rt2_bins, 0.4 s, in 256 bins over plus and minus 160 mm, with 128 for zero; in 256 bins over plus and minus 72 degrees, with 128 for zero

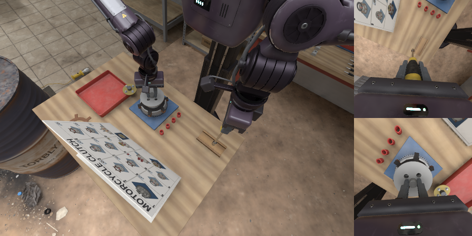R 342 -92 958, 0 0 -100, 71 -71 0, 21. L 359 247 1142, -1 1 -100, -94 -34 0, 29. Base. Camera 611 255 1539, -38 -28 -88, -65 76 4

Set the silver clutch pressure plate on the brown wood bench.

0 110 96 127 128 128 128 255 128 128 128 128 128 128 254 128 128 128
